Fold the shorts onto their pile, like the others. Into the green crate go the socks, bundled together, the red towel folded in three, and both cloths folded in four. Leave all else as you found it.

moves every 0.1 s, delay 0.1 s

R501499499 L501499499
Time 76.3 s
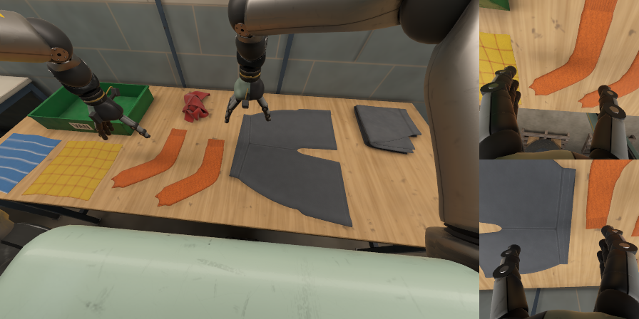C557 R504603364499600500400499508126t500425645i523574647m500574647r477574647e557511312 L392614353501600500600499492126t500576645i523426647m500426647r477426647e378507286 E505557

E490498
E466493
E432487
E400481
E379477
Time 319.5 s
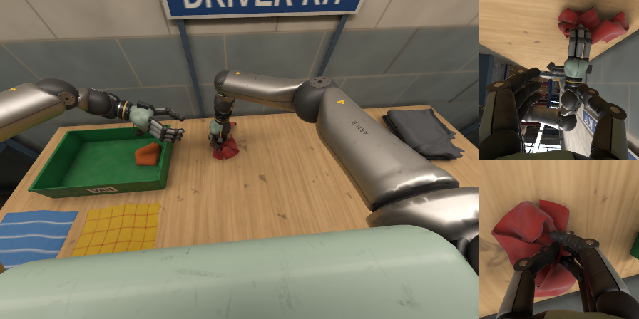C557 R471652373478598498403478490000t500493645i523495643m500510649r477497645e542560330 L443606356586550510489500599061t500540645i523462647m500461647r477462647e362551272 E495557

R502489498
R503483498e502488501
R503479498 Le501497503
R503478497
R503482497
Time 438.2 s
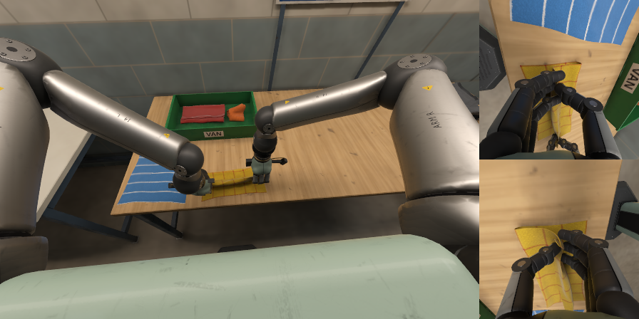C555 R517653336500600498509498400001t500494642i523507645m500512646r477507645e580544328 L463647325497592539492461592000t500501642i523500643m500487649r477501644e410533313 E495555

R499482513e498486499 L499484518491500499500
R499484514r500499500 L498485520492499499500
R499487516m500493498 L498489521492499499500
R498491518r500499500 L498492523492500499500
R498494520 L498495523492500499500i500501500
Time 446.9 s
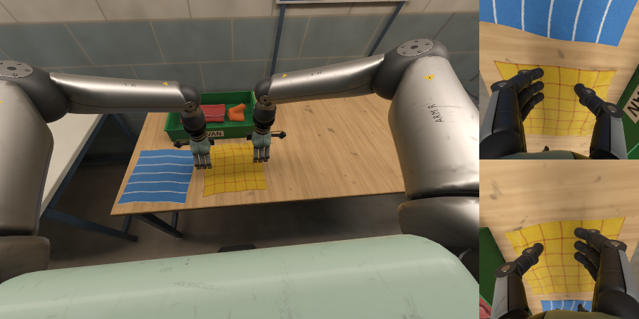C555 R518646361500600500509500400050t500465645i523532647m500532646r477533647e575539328 L460646353500600500491500600049t500534645i523467647m500467647r477467647e407541313 E495555

R495513497498499500500t500503499r500499500 L511512501498498500500t500497500
R494518497498499500500t500507499i500496499m500497500r500497500 L512517502498498500500t500492498i500504499m500504499r500504499
R495522497498499500500t500501500i500499500m500500501r500499500 L508522500498498500500t500499500i500501500m500501500r500501500
R498522498498499500500m500499500 L504522499
R499517499t500499500i500501500 L502517499
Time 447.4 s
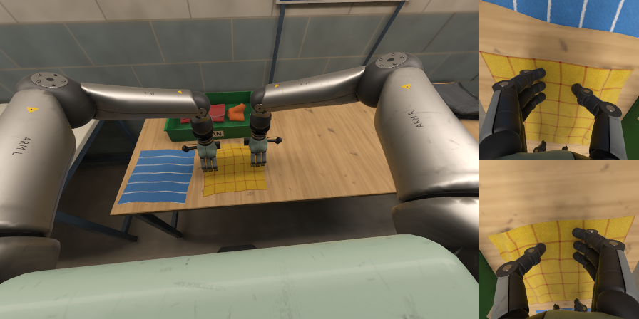C555 R515656360500600496510496401045t500469645i523530647m500531647r477530647e571544329 L465655353500600496488504599042t500530644i523470646m500470646r477470646e413547315 E495555

R499510499 L500509499500500500500
L499504499
L500501499t500501500
R501499499
hold
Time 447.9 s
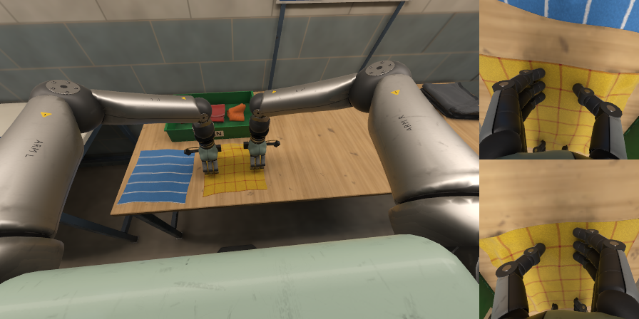C555 R515660360500600496511495401045t500468645i523530647m500531646r477530647e569548330 L466659354500600496488504599044t500532645i523469647m500469647r477470647e415551316 E495555

hold
R500500499 L500500499
R500501499 L499501499
hold
hold
R500501499
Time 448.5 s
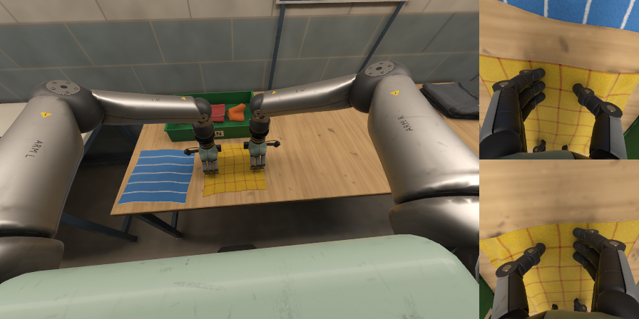C555 R515660360500600496511496401044t500469645i523530647m500531646r477530647e569548330 L466660354500600496488504599044t500531645i523469647m500469647r477470647e414551316 E495555

Rt500499500 Lt500501500
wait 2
R500501499t500500501r500499500 L500501499499500500500t500499500i500501500m500501500r500501500
Rt500503500i500498500m500498500r500498500 Lt500496500i500502500m500503500r500502500
R500501499499500500500t500507499i500496499m500496499r500496499 Lt500499501m500502500
Ri500496499r500496499 L500501498499500499500t500497501i500504500m500504500r500504500
R500502498t500510498i500495499m500495499r500495499 L500502498498500499500t500500501i500501500m500501500r500501500
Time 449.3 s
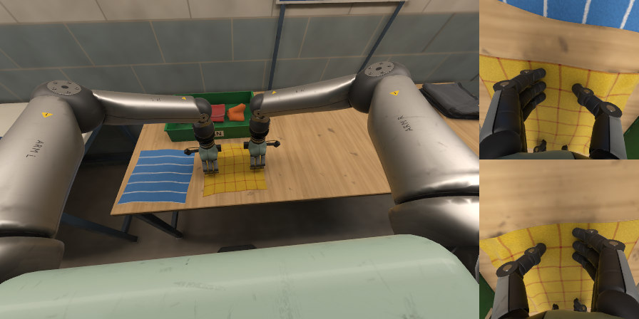C555 R515660361500600496511496401041t500470644i523529646m500529646r477529646e569549330 L466660354500600496488504599041t500530645i523471647m500471647r477471647e415551316 E495555

R500501498498500499500t500506499m500497500 Lt500496499i500502499m500503499r500502499
R500501498t500507499i500496500m500496500r500496500 L500502497498500500500t500498500i500502500m500502500r500501500
R500501499498500500500t500504500i500497500 Lt500495500i500505500m500505500r500505500
Rt500506499i500496500m500496500r500496500 L500502498498500500500
Rt500503500 L501502498497500500500t500496500i500505500m500505500r500505500
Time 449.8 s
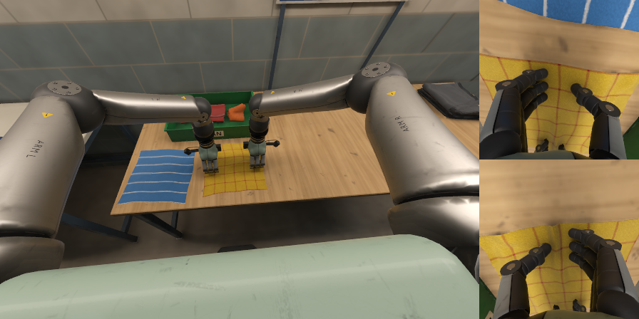C555 R515661361501600494510494401027t500479643i523523646m500523646r477523646e568549330 L466660354501600495488505599035t500528645i523475646m500475646r477474646e415551316 E495555

R499501498498500500500t500505499i500496500m500496500r500496500 Lt500496500i500505500m500505500r500505500
Rt500502500 L501502497497500500500t500496500i500505500m500505500r500505500
R499500499498500499500t500504500i500497500m500497500r500497500 Lt500496500i500505500m500504500r500505500
R499500499498500499500t500502500 L501502498497500500500t500496500i500505500m500505500r500505500
R499500498497500500500t500505499i500496499m500496499r500496499 L501502498497500500500t500496500i500504500r500504500
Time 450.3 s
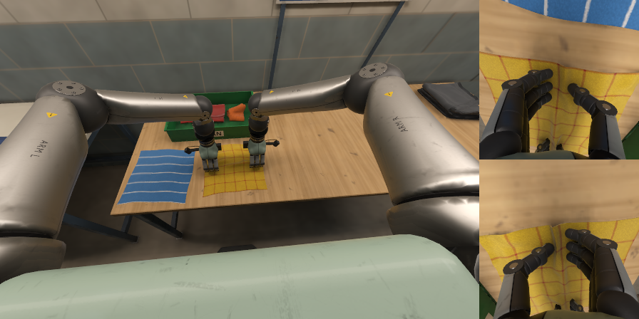C555 R515661361501600491510491401018t500483642i523518646m500519646r477518646e566549330 L466659354501600492487508599022t500522644i523482646m500482647r477482646e416552317 E495555

R499500498t500505499 L501502497497500499500t500497501
Rm500497499r500497499 Lt500497501
R499500499499500500500t500504500i500497500m500497500r500497500 Lt500497501
Lt500499500i500502500m500502500r500501500
Rt500502500i500497500m500498500r500498500 Lt500496498i500504499m500504499r500504499
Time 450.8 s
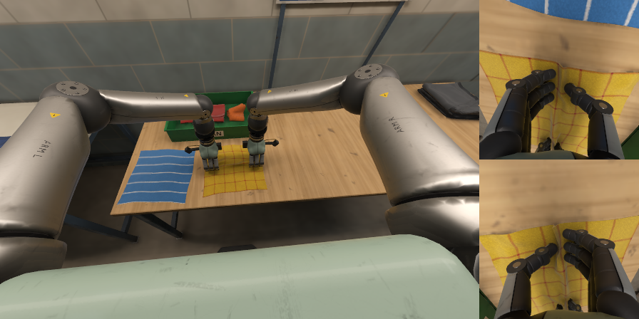C555 R514661360501599488510488401008t500489641i523514645m500514645r477514645e565550331 L466659354502599489487511599013t500517644i523486646m500486646r477486646e417552317 E495555

Rt500503500i500497500m500497500r500497500 Lt500499500i500502500m500502500r500502500
R501499499 Lt500498501i500504500m500504500r500504500
Ri500498500m500497500r500497500 Li500504501m500504501r500504501
Rt500503500i500497500m500497500r500497500 Lt500498501i500504500m500504500r500504500
Lt500498501i500505500m500505500r500505500
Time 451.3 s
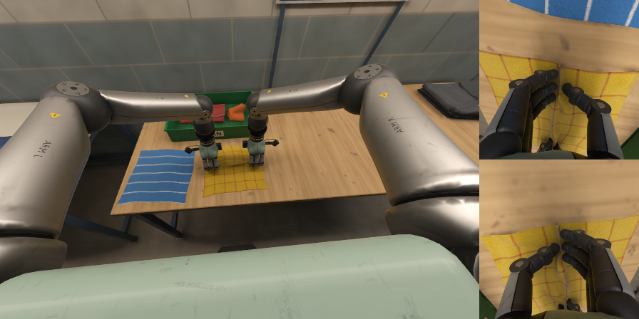C555 R515661360501599487510487401001t500492642i523510645m500511645r477510645e565550331 L466660354502599489487512599005t500513644i523490647m500490647r477490647e417552317 E495555

Rt500503499i500497500m500497500r500498500 Lt500497501i500505500m500505500r500505500
Rt500504499r500498500 Lt500497501i500505500m500505500r500505500
Ri500498500m500496499r500498500 L500502498t500497501i500506500m500506500r500505500
Ri500498500m500495499r500498500 Lt500499500i500501500m500503499r500501500
Rt500505498r500498499 Lt500495498i500503498m500507497r500503499
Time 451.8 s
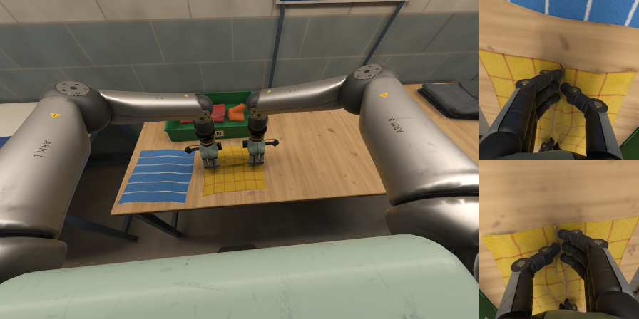C555 R515661360501599488510487401000t500493642i523507645m500511646r477507645e565550331 L466660354502599489487511599000t500511645i523497647m500493648r477497647e418552317 E495555

Ri500498499r500498499 Lt500490496i500505498m500509496r500505498
Rm500494498 Lt500488495i500506497m500510495r500506497
Lm500510496
Rr500499500
Ri500499500
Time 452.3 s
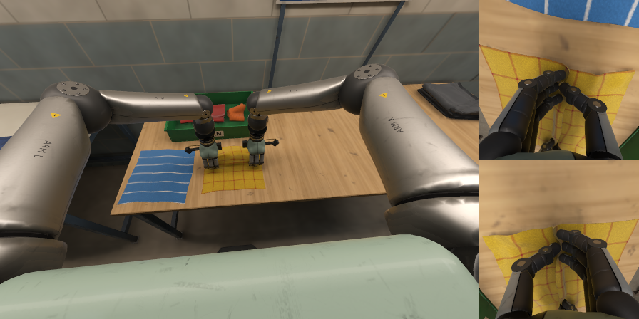C555 R515661360501599487510487401000t500494642i523505644m500510646r477505644e565550331 L466660354502599489487511599000t500509645i523502645m500493648r477502645e418552317 E495555

hold
Lr500501500
hold
Rt500505498
hold
R500500500
hold
Ri500499500
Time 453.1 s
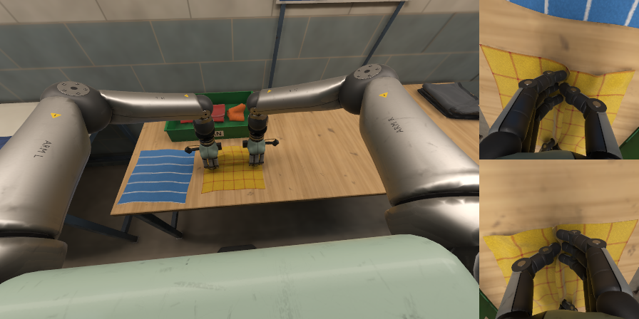C555 R515661360501599487510487401000t500494643i523505645m500511646r477505644e565550331 L466660354502599489487512599000t500509645i523502644m500493648r477502645e418552317 E495555

hold
Li500501500
hold
L500502498498500500500t500490496
R500499499497500499500t500502499i500502500m500496499r500502501 L500501498495500500500t500494497i500497500m500507497r500497500
R500498498493500499500t500497501i500504501m500499500r500504502 L500501497493500500500t500496499i500494501m500504498r500494501
R500497498492500499500t500490502i500510502m500504500r500510502 L500500497492500499500t500503500i500488502m500497498r500488502
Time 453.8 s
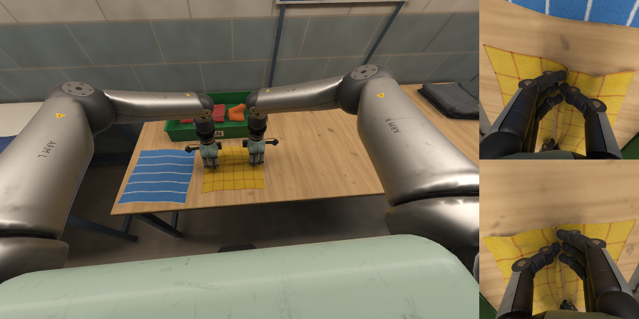C555 R515661360502599484510484402000t500493643i523506645m500511646r477506645e563550331 L466660354502599484487516598000t500509644i523501645m500492648r477501645e419552318 E495555

R500497497492500499500t500493502i500505501m500501500r500505501 L501499497492500499500t500501501i500493502m500500499r500493502
R500497497t500491502i500506501m500504500r500506501 L501499496t500505501i500492501m500497498r500493501
R500498496i500502500m500502500r500502500 L501499495t500504501i500497500m500499499r500497500
R501499495502500500500t500491501i500505500m500505500r500505500 L501499494501501500500t500508501i500495500m500496500r500494500
R501500495504500501500t500494501i500502500m500502500r500502500 L501500495503501500500t500505500i500498500m500499500r500498500
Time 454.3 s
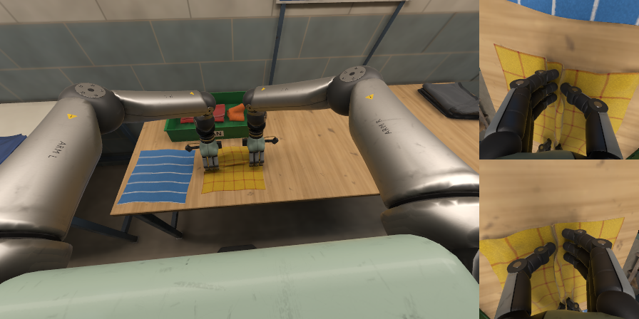C555 R515660359503597476510476404012t500485645i523514646m500514646r477514647e559551331 L467659353503597476488524596004t500512645i523490646m500490646r477490646e423553318 E495555

R500500496504500501500t500491501i500505500m500504500r500505500 L500500495504500500500t500508500i500496500m500496500r500496500
R500500496503500500500i500502500m500502500r500502500 L501500496503499500500t500506501i500498500m500498500r500498500
R500500496502500500500t500490501i500505500m500505500r500505500 L500500496502500500500t500508501i500495500m500495500r500495500
R500501497502500500500t500487500i500507500m500507500r500507500 L500500496502500500500t500511500i500492500m500493500r500493500
R500501498t500486500i500508500m500508500r500508500 Lt500515500i500490500m500490500r500490500
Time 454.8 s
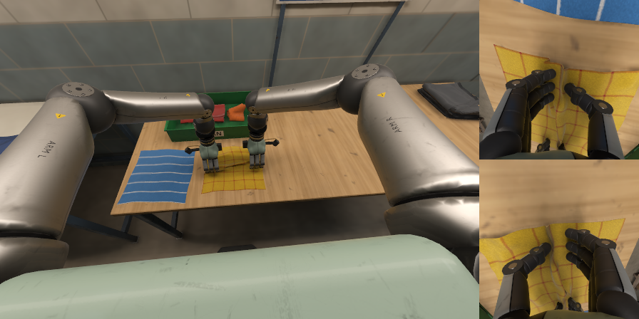C555 R515660357502598481510481402025t500477645i523519646m500519646r477519647e564550331 L467659351503598482488519598016t500518645i523485646m500485646r477485646e419553318 E495555

Rt500487500 Lt500517500i500490500m500490500r500490500
Rt500490501 Lt500515500
Ri500501500m500501500 Lt500512501
Lt500508501i500499500r500499500
Rt500495501 Lt500500501i500502500m500502500r500502500
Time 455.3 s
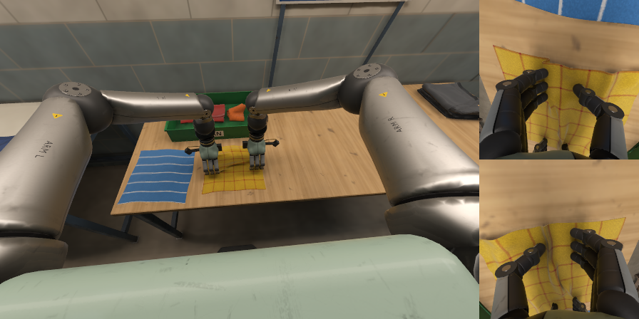C555 R515659357502598483510482402040t500469644i523526646m500526646r477526647e564550331 L467659351503598483488518598040t500532644i523474647m500474646r477474646e418553318 E495555

Rt500496502 Lt500493500i500505499m500504499r500505499
R501502499501500500500t500497502 L500502499501500501500t500489499i500506499m500506499r500506499
R501503498505500501500t500497502e506497499 L500503498505500501500
R501504497509500501500t500497502 L500503497509501501500t500492498i500504499m500505499r500504499
R501505497510500501500t500497501 L500502497509500501500t500497500i500503500m500503500r500503500
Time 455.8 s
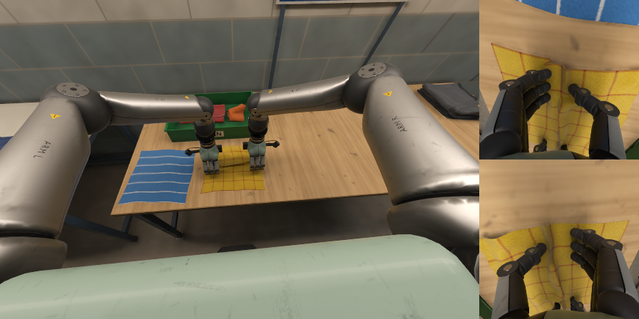C555 R515661357501599488511488401039t500470645i523526646m500526646r477526647e566550330 L467661351502599488487512598026t500523643i523480646m500479646r477480646e417553317 E495555

R501504497508500501500t500500501i500498500m500498500r500498500 L500501498507500501500t500499501
R501503499504500500500t500501500i500500501m500499500r500499500 Lt500502502i500499501m500499501r500499501
R500502501t500505499i500498500m500498500r500498500 L500500501500500500500t500503502i500497501m500497501r500496501
R500502502t500509498i500496499m500496499r500496499 L499501503i500496501m500496501
R500502502499500500500t500512497i500494499m500494499r500494499 L499501503499500500500t500501502i500499501m500499501r500500501
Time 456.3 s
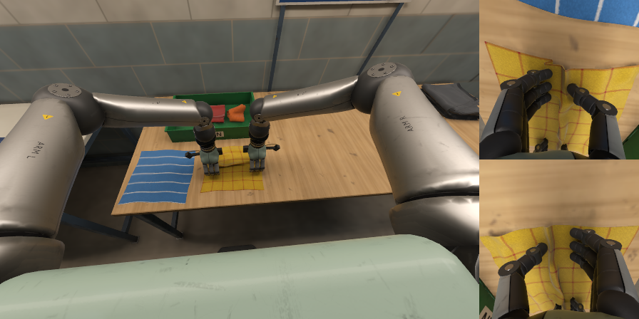C555 R515662357500600498510498401035t500473645i523525647m500525646r477525647e571549330 L467661351500600496488504599024t500522644i523480646m500480646r477480646e414553316 E495555

R500501501i500494499r500494499 Lt500501501i500501500m500501500r500501500
R501501501499500500500t500508498i500495499m500495499r500495499 L499501501499500500500t500497499i500504499m500504499r500504499
Rt500506498i500495499m500496499r500495499 Lt500492497i500506498m500506498r500506498
R500500500t500505499m500496499 Lt500492498i500506499m500506499
Ri500496500m500497500r500496500 Lr500504499
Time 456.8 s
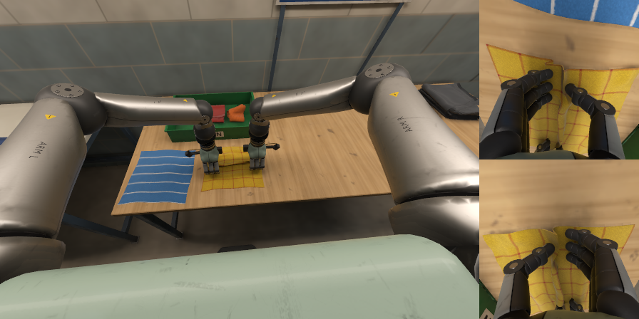C555 R515662358500600497511497401016t500484642i523518645m500517645r477517645e570549330 L467661352500600494488506599017t500517642i523483645m500483645r477483645e415553316 E495555

Rt500502500 L500500499t500498500r500502500
Rt500499502i500499501r500499501 Lt500501502r500501501
Rm500500501 Li500500501m500500501
Rt500498502 Lt500503502r500500501
Rt500498501
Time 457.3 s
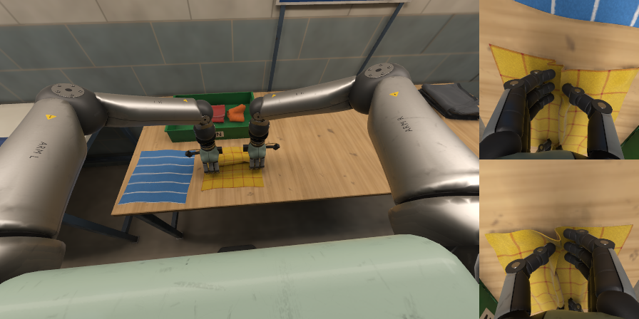C555 R515662358500600497511497401013t500485643i523516646m500515646r477515646e570549330 L467661352500600494488506599011t500514643i523485646m500485646r477485646e415553317 E495555

hold
Li500501500
Rt500498501
L500501500i500500501
R499500501499500500500t500497501i500501501m500501501r500501501 L500501501498500499500t500504501i500498500m500499500r500499500
R499500502498500500500t500499501 L501500502t500503501i500499500
R498501502t500503500i500499500m500498500r500498500 L501501502498500500500
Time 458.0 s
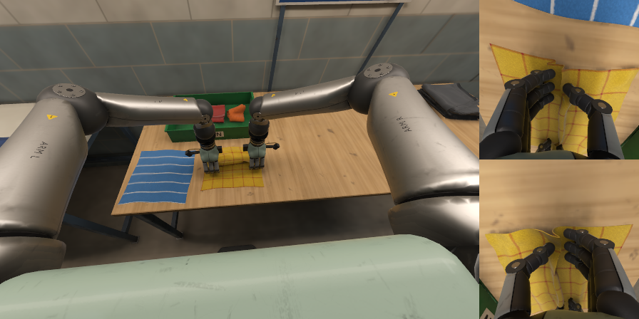C555 R515662359500600496511496401015t500484644i523516646m500516646r477516646e569549330 L467661353501600493488508599012t500515643i523485646m500485646r477485646e415553317 E495555

R498501502499500499500t500507498i500496499m500496499r500496499 L501501502i500499500
Rt500508497i500494498m500495498r500494498 L501501502498500500500t500499500i500501500m500501500r500502500
R499500500499500500500t500507497m500495498 L501501501t500495499i500503499m500503499r500504499
Ri500496499r500496499 Lt500493498i500505499m500505499r500505499
Rt500502500i500498500m500498500
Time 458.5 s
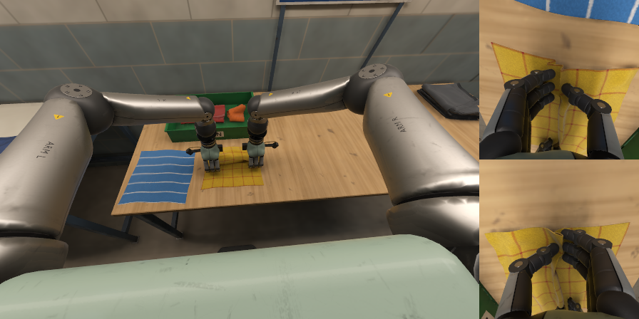C555 R514662360501600493511493401002t500492641i523511645m500511645r477511645e567550330 L467661354501600490488510599008t500512643i523486646m500486646r477487646e418553317 E495555

R500499499 Lt500495498i500504499m500504499r500503499
Rt500502500i500499500m500498500r500499500 Lt500496499r500503499
Rt500503499i500498500m500497500r500498500 Li500503500
Rt500504499 Lm500502500r500502500
Ri500498500r500498500 Lm500503500r500502500
Rt500504499i500498500m500496499r500498500 Lt500497500i500502500r500502500
R500500499 Lt500497499m500503499r500502499
Rt500504499i500498500m500495499r500498500 Lt500496499i500502499m500504499r500503499
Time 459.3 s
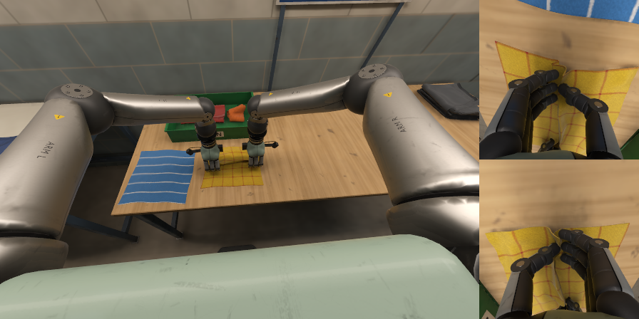C555 R514662360501600493511493401000t500493642i523508645m500511646r477507645e567550330 L467661353501599490488510599000t500507642i523491645m500490646r477492645e418553317 E495555

Rt500505498 Li500502499
Rr500498499 Lr500502500
Ri500498499m500494498r500498499 Li500502500
L500500499t500496498r500502500
R500498499 L500497499m500505499
R500494499 L500494499
R500488500 L499489500t500496499i500501500
R500484500 L499485501m500504499r500501500
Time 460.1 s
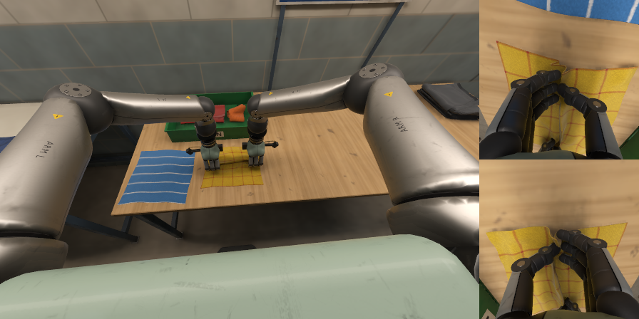C555 R514661360501600493511493401000t500493642i523505644m500510646r477506645e567549330 L467660353501599490488510599000t500505641i523494645m500492646r477495645e418553317 E495555

R500482501 L500483501i500501500
R500482501 L500483502t500496499i500501500m500505498r500501500
R500482501 L500482503t500504503i500498502m500502500r500498502
R499482502 L499483504t500501503i500501502m500504500r500501502
R500486501 L499487503m500505500
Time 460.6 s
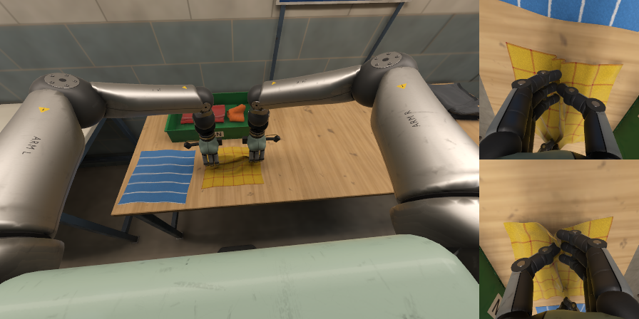C555 R514652361500600494511494401000t500493642i523505644m500510646r477505644e569544330 L467652355501600490488510599000t500505642i523494645m500491647r477495645e417548317 E495555

R500491501 L500491502t500499500i500501500m500502499r500501500
R500495500 L500495500t500497499i500501499m500504498r500502499
Li500501499
hold
Li500501500
L501499499
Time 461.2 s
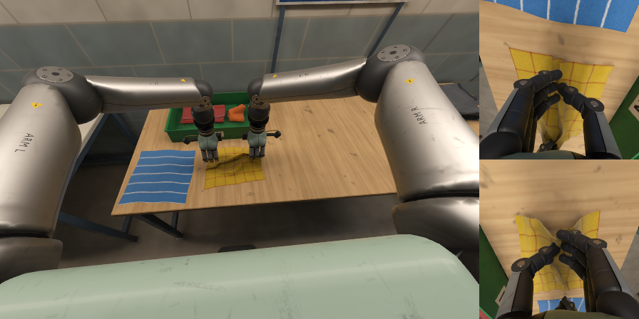C555 R514648361501600493511493401000t500493642i523505644m500510646r477505644e569542329 L467648356501599490488510599000t500505644i523496646m500491647r477497646e417545317 E495555

hold
L502500498501499500500t500501500i500498500m500502499r500498500
R500499499 L503500498t500502500r500497500
L503501498t500507501i500493501m500498499r500492501
L503501498501500500500t500503501i500497501m500501500r500496501
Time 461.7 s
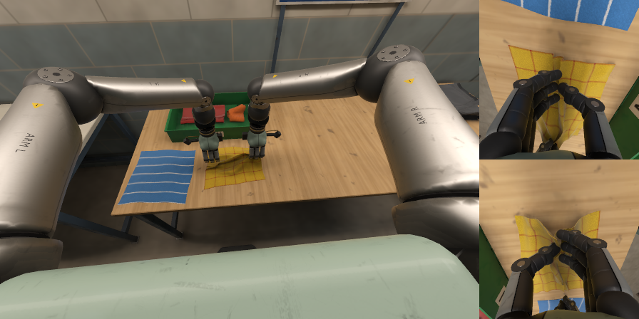C555 R514648361501600493511493401000t500493642i523505644m500510646r477505644e569542329 L468648356501600491487509599000t500507644i523495646m500491647r477495646e417546317 E495555

L503502498502499500500t500505501i500495501m500497500r500495501
L503502498t500502500i500498500m500499500r500498500
L503503498501499500500t500505500i500495500m500495500r500495500
L503504499t500501500i500499500m500499500r500499500
L503506499502499500500t500504500i500496500m500497500r500497500
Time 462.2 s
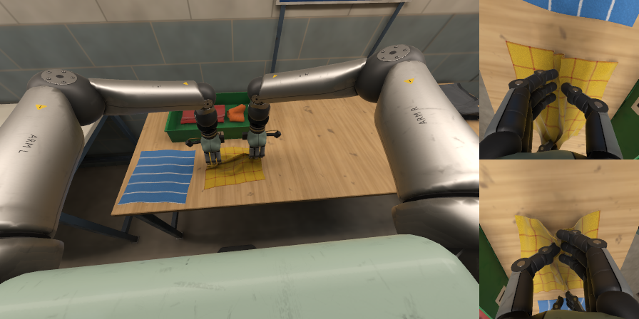C555 R514648362501600493511493401000t500493642i523505644m500510646r477505644e569542329 L470649356501600493485507599007t500513645i523488647m500488647r477488647e418547317 E495555

L503507498t500502500i500499500m500499500r500499500
L503510498502499500500t500505500i500496500m500496500r500496500
L502514498502499501500t500501500i500499500m500499500r500499500
L501518498502499501500t500504500i500496500m500496500r500496500
L501518499502499500500t500507500i500493500m500493500r500493500
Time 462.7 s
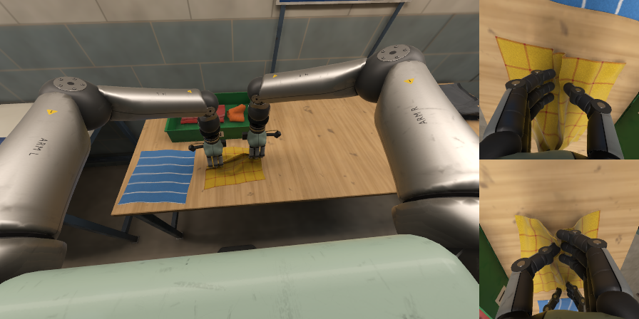C555 R514648362501600493511493401000t500493642i523505644m500510646r477505644e569542329 L471656356500600496483504599013t500516645i523485647m500485647r477485647e419550317 E495555

L500514499t500510500i500490500m500490500r500490500
L499508499t500501500i500499500m500500499r500499500
L500504499t500501500i500499500m500499500r500499500
L500502498t500503500i500499500m500499500r500499500
Lt500508500i500494500m500494500r500494500
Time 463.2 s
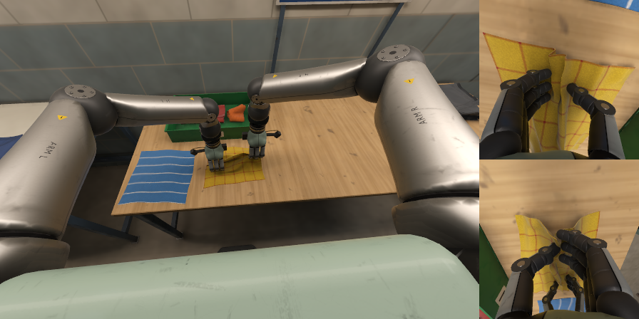C555 R514648362501600493511493401000t500493642i523505644m500510646r477505644e569542330 L471661356500600498483502598024t500522645i523479647m500480647r477479647e419554318 E495555

L500502498500500500500t500504500i500499500m500498500r500499500
Lt500507501i500497500m500497500r500496500
Lt500506501
Lt500510501i500495500m500494500r500492500
Lt500508501i500498500m500496500r500495500
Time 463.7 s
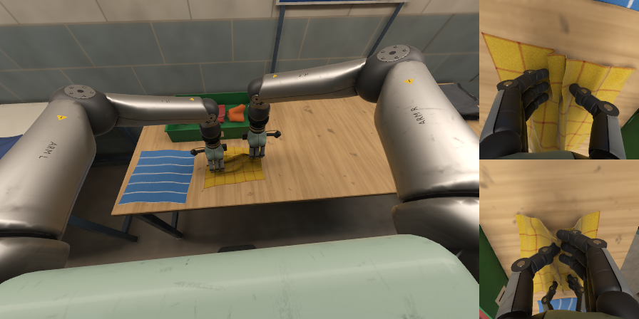C555 R514648362501600493511493401000t500493642i523505644m500510646r477505644e569542330 L471661356500600498483502598033t500526644i523475647m500475647r477475646e419554318 E495555

Lt500510501i500496500m500493500r500493500
L499501498500500500500i500498500m500497500
Lt500511500i500495500m500496500r500492500
Lt500509500i500497500m500498500r500497500
Lt500511500i500494500m500495500r500495500
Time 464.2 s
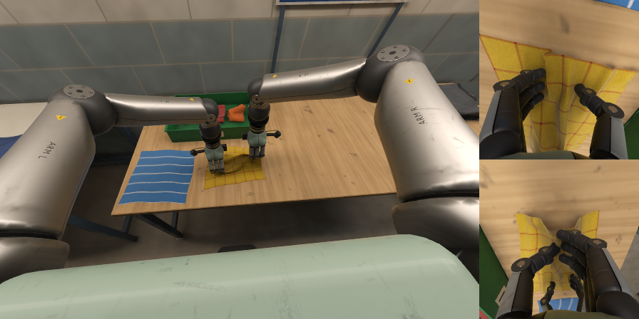C555 R514648362501600493511493401000t500493642i523505644m500510646r477505644e569542330 L471661356500600499483501598050t500536645i523470647m500469647r477466646e419554317 E495555

Li500494500m500495500
Lt500509500i500490500m500491500r500492500
Lt500511500i500487500m500487500r500489500
Lt500513499i500484499m500484499r500486500
Lt500513499i500484499m500484499r500485500
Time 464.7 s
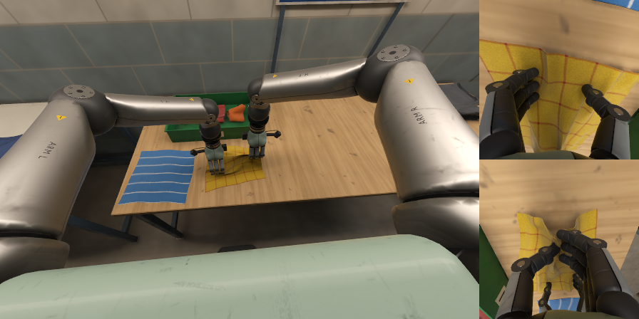C555 R514648362501600493511493401000t500493642i523505644m500510646r477505644e569542330 L471661356500600498483502598073t500548645i523458647m500458647r477457646e419554317 E495555

Lt500510499i500490499r500488499
Lt500502500i500500501m500499500r500492499
Lt500493501i500503501m500503501r500499500
Lt500487501i500506501m500507501r500506501
Lt500483501i500507500m500507501r500510501
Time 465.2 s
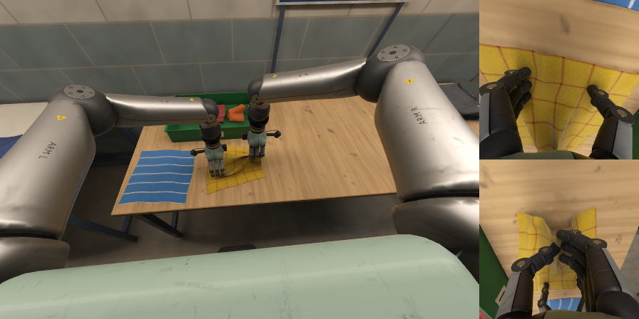C555 R514648362501600493511493401000t500493642i523505644m500510646r477505644e569542330 L471661356500600498483502598088t500554644i523448647m500449646r477446646e419554317 E495555

Lt500485500m500506500
L500501498i500504500r500506500
Lm500503500
Lt500494500i500503500m500503500r500504500
Lt500492500i500506500m500507500r500507500
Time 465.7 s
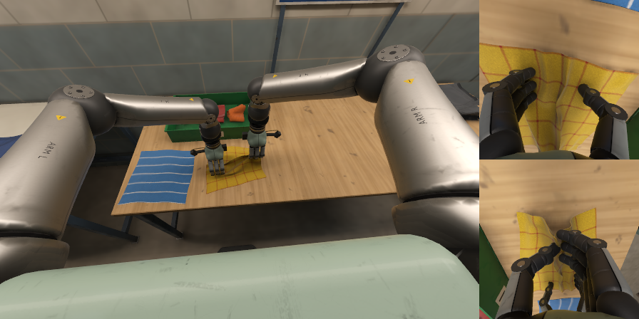C555 R514648362501600493511493401000t500493642i523505644m500510646r477505644e569542330 L471661356500600499483501598067t500540645i523455647m500456647r477455647e419554317 E495555

Lt500494500m500505500r500506500
Lt500499500r500504500
Rt500505498 Lt500505500i500501500m500501500r500501500
Lt500503500i500503500m500502500r500503500
Lt500503500
Lt500501501i500501500m500501500r500501500
Lt500499501i500503500m500503500r500503500
Rt500505498 Lt500498500i500502500m500502500r500502500
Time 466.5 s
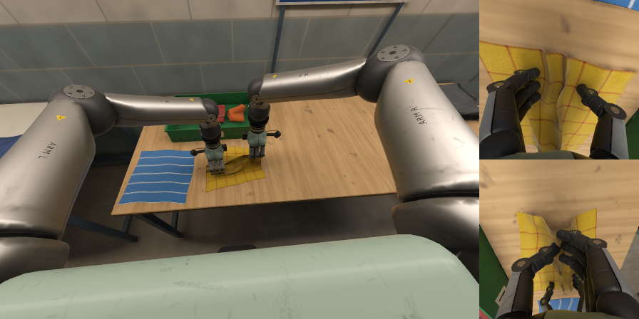C555 R514648362501600493511493401000t500494642i523505644m500511646r477505644e569542330 L471661356500600498483502598058t500538645i523462647m500462647r477461646e419554317 E495555

Rr500499500 Lt500493500i500504500m500504500r500504500
L500501499499500500500t500488498i500506499m500506499r500506499
Lt500488498i500506499m500506499r500506499
Lt500489498i500506499m500506499r500507499
Rt500505498 L499501498t500492499i500506500m500506500r500506500
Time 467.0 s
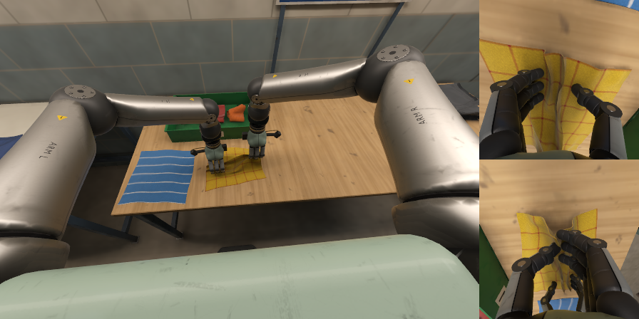C555 R514648362501600493511493401000t500494643i523505644m500511646r477504644e569542329 L471661356500600498483502598042t500528643i523468646m500468646r477468646e419554317 E495555

L499500498499500500500t500493499i500506500m500506500r500506500
Lt500494499i500506500m500506500r500506500
Lt500494500i500505500m500505500r500505500
Ri500499500m500493498 L500500499t500495500i500505500m500505500r500505500
Lt500495500i500505500m500505500r500505500
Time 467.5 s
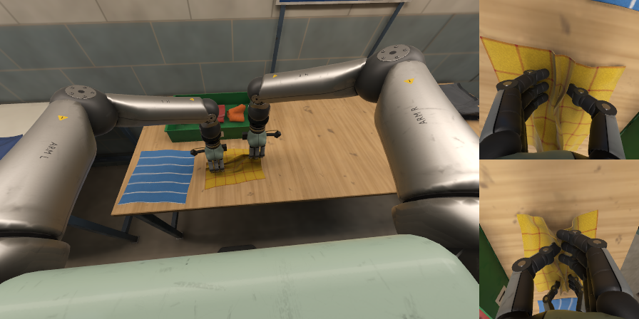C555 R514648362501600493511493401000t500494643i523505644m500511647r477504644e569542330 L471661356500600497483503598024t500518642i523477646m500476646r477476645e419554317 E495555

Lt500498500
Rt500506498r500499500 Lt500500501
Lt500502501
Lm500500501r500500501
Rt500506497i500499500m500492497r500499500 Lt500503502
Li500499501
Lt500503501
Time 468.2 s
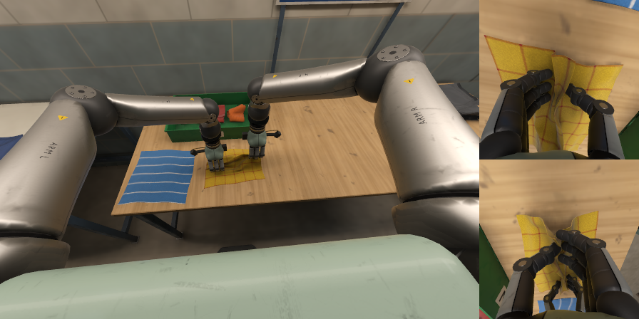C555 R514648362501600493511493401000t500494643i523504644m500511647r477503644e569542330 L471661356500600497483503598019t500517643i523481646m500480646r477480646e419554318 E495555

L500501500499500500500t500503501r500499500
Lt500502501i500503500m500503500r500502500
Lt500500501i500502500m500501500r500501500
L501501499499500499500t500496499i500503499m500503499r500503499
Lt500492498i500505499m500505499r500504499
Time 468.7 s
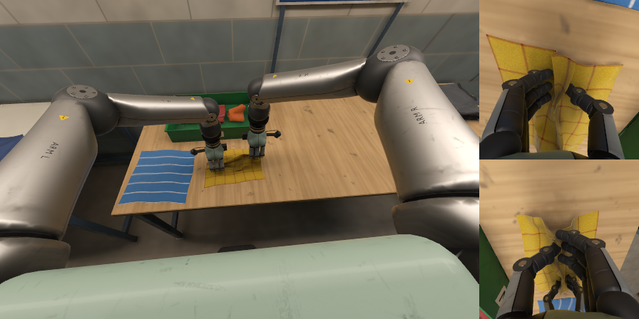C555 R514648362501600493511493401000t500494643i523504644m500511647r477503644e569542330 L471661356500600496483504598017t500516644i523482647m500481646r477481646e420554318 E495555

L501501499499500500500i500505498r500504499
Lt500494498i500504499m500504499r500504499
Lt500495499i500503499m500503499r500503500
Lm500503499r500503500
Rt500506497 Li500502500m500503500
